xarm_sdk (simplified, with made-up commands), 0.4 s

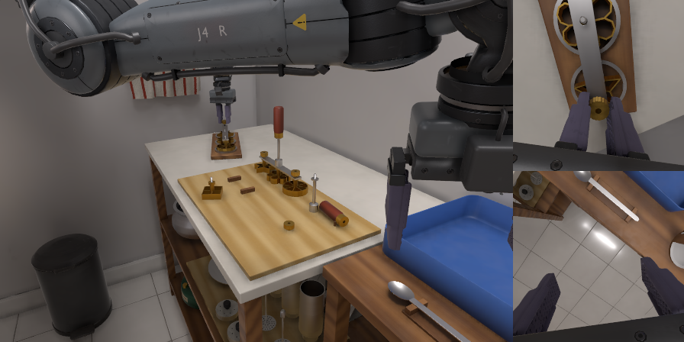R 529 -377 238, 9 13 -99, 96 -28 5, 94. L 223 713 85, 0 0 -100, -97 26 0, 22. Base. Camera 347 -641 417, 0 92 -38, 100 -1 -3
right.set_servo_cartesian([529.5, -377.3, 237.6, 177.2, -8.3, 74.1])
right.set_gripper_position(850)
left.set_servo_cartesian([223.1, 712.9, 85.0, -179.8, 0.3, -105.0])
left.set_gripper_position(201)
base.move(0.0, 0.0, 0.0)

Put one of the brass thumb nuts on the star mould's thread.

right.set_servo_cartesian([529.4, -377.3, 237.5, 177.2, -8.3, 74.1])
left.set_servo_cartesian([223.1, 712.9, 81.0, -179.8, 0.3, -105.0])
left.set_gripper_position(0)
